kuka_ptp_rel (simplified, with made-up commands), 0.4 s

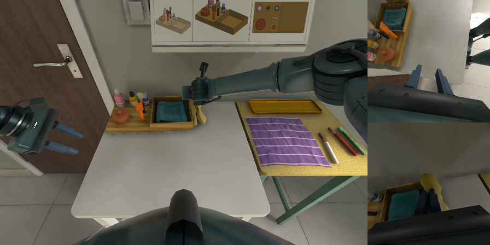R joints 95 10 -124 73 -135 45 -86, 677 -46 123, 77 4 -64, 5 -100 0, 8. L joints 65 87 -73 118 106 -59 -70, 395 305 164, 22 -47 -85, -97 0 -25, 36. Torso joints 409. Base. Head 0 46. Camera 110 0 538, 70 0 -72, 0 -100 0

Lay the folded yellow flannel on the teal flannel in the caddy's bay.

R: PTP_REL {A1 -3.86, A2 -7.85, A3 3.00, A4 -7.99, A5 0.83, A6 -0.61, A7 1.74}
R: GRIP(4.6)
L: PTP_REL {A1 0.00, A2 -0.05, A3 0.00, A4 -0.05, A5 0.00, A6 -0.02, A7 0.00}
